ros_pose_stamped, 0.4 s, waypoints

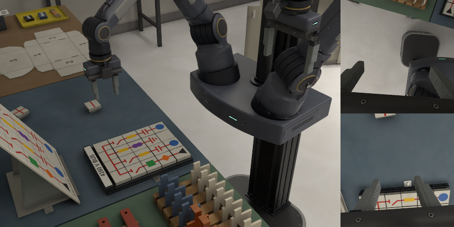R 511 -200 142, 0 0 -100, -99 17 0, 57. L 282 321 395, 0 0 -100, 0 -100 0, 110. Base. Camera 1010 849 850, -48 -66 -57, -80 60 -4
right_pose: {position: {x: 0.5106, y: -0.2004, z: 0.1425}, orientation: {x: -0.646, y: 0.763, z: 0.002, w: 0.001}}
right_gripper: {position: 0.0569}
left_pose: {position: {x: 0.2816, y: 0.3212, z: 0.3947}, orientation: {x: 1.000, y: 0.000, z: -0.001, w: 0.000}}
left_gripper: {position: 0.1100}
base: {forward: 0.0000, left: 0.0000, turn_left: 0.000}

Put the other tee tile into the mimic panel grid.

finished: true
